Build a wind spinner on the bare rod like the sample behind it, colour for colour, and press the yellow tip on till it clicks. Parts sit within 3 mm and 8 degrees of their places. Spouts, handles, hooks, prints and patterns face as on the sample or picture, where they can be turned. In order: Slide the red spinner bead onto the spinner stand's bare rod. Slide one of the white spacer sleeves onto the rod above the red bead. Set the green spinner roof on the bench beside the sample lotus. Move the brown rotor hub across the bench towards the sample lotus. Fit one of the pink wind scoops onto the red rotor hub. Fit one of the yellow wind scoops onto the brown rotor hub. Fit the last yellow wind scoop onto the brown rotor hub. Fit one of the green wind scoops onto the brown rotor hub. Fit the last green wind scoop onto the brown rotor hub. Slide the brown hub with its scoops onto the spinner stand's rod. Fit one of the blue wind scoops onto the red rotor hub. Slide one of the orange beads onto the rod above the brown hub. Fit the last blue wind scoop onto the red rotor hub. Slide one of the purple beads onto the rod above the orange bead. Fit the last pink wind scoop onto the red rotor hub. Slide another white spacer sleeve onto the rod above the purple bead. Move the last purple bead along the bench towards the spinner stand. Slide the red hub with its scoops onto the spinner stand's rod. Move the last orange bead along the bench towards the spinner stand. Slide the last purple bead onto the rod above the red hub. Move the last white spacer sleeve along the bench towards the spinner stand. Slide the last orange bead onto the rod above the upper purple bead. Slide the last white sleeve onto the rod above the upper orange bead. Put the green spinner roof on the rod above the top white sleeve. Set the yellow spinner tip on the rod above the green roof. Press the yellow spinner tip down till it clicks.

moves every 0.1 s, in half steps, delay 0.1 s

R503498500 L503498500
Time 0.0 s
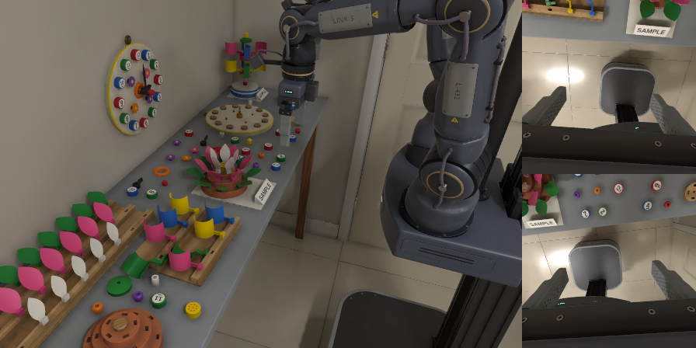C532 R538588544500600500533500594110e616521549 L521601457500600500533500594110e578520408

B504499500
B514496501
L499500502 B528491503
B541487505
B550484505
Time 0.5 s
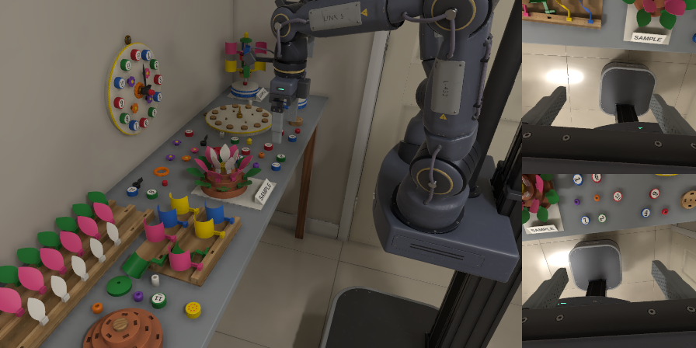C532 R529587550500600500532500595110e606521555 L512601463500600500532500595110e569520415

R497502503 B554483505
B555483506
B553484506
B547486505
B537489504
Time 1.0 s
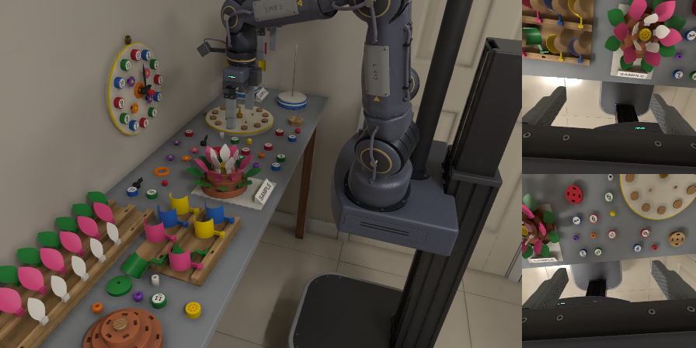C532 R502588566501600500530500595110e580521573 L487601479501600500530500595110e546520431

B526492503
B512496501
hold
hold
hold
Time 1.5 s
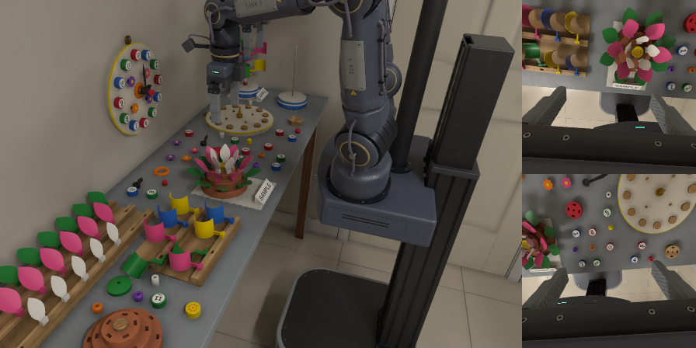C532 R497587569500600500530500595110e575521577 L482600482500600500530500595110e541520435

hold
hold
hold
hold
R506504502499496502460
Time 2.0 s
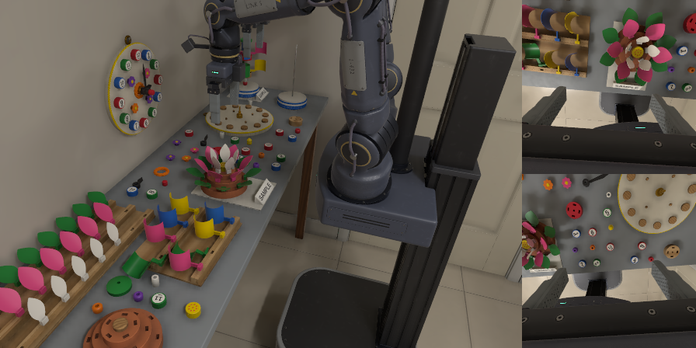C532 R496588569500600500530500595110e574521577 L481601482500600500530500595110e540520435

R509512505499492504460
R517524511498486506460
R524534518496478507500
R530542523494472510460
R533546523494468513460
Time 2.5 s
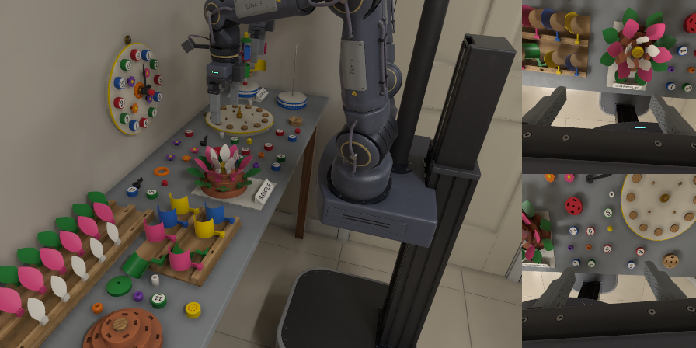C532 R501595573494600496513505599076e581521579 L481601482500600500530500595110e540520435

R535550524494468513460
R535550524494468513500
R535552524494466513500
R533548523494468513500
R535548524494468513500
